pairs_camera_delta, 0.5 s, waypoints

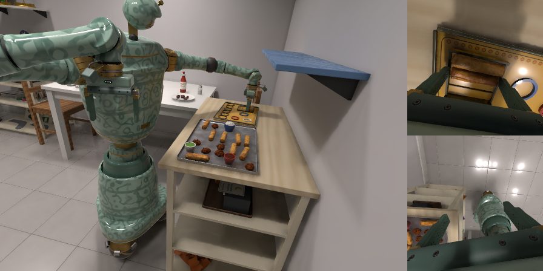R -258 -54 606, -9 89 44, -99 -3 -12, 110. L 306 -197 1428, -9 89 44, -29 40 -87, 101. Base. Camera 460, 8 -89 -44

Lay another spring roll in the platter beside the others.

R: position x=+0 y=+0 z=+0 | L: position x=-13 y=+6 z=-85 rotation rx=+0.0 ry=-0.4 rz=-0.4 | base forward=+0 left=+0 turn_left=+0.0
